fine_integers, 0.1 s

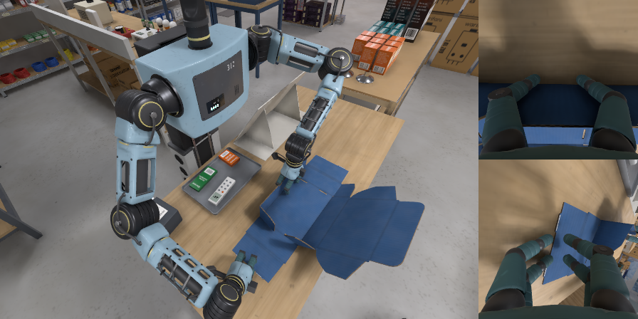R 399 -258 822, -20 62 -76, -24 71 66, 14, tips 18 -15 131, 19 15 131, -19 15 131, -19 -16 130. L 335 88 818, -4 0 -100, 2 100 0, 52, tips 19 34 131, 19 -34 131, -19 -34 131, -19 35 131. Base. Camera 558 -421 1566, -46 49 -74, 77 64 -6
39870,-25787,82199,4621,-28093,-10505,1405,1826,-1483,13101,1857,1542,13081,-1857,1537,13084,-1857,-1603,13049,33501,8789,81809,-337,-31021,-4,5191,1859,3401,13091,1857,-3410,13100,-1857,-3440,13111,-1857,3467,13112,0,0,0

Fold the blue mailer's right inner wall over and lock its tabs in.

39706,-25556,82261,5606,-28927,-11163,1454,1827,-1500,13046,1857,1615,13077,-1857,1533,13089,-1857,-1501,13075,33529,8798,80847,-336,-30768,37,5213,1859,3474,13134,1857,-3384,13017,-1857,-3269,13208,-1857,2067,13012,4,3,4
